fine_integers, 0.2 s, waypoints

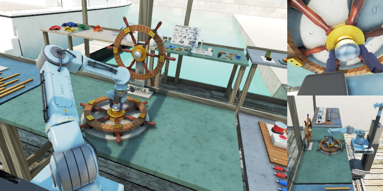R 558 94 75, 0 0 -100, 10 99 0, 53. Base. Camera -251 -288 651, 84 26 -48, 34 -94 8
55779,9390,7512,-1648,-31349,3,5320,0,0,0

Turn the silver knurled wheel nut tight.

55778,9392,7713,-1648,-31349,10,6343,3,-4,-2
